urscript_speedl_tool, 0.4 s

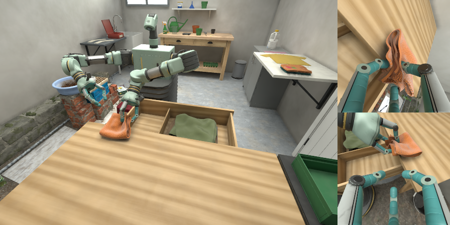R -367 423 714, 64 64 -43, -75 38 -54, 44, tips 0 -30 147, 26 15 147, -26 15 147. L -219 472 612, -24 66 -72, -21 -75 -62, 21, tips 0 17 144, 17 -9 145, -17 -9 145. Base. Camera 1358, 0 57 82, 100 -1 0

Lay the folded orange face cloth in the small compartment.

speedl(in_tool([0.000, 0.000, 0.000, 0.00, 0.00, 0.00]), a=5) # right
rq_move(177) # right
set_thumb([0.000, 0.000, 0.000]) # right
set_index([0.000, 0.000, 0.000]) # right
set_middle([0.000, 0.000, 0.000]) # right
speedl(in_tool([0.002, 0.002, -0.012, 0.00, 0.00, 0.00]), a=5) # left
rq_move(245) # left
set_thumb([0.000, -0.003, 0.000]) # left
set_index([-0.001, 0.004, 0.001]) # left
set_middle([0.002, 0.004, 0.000]) # left
set_base([0.000, 0.000, 0.000])
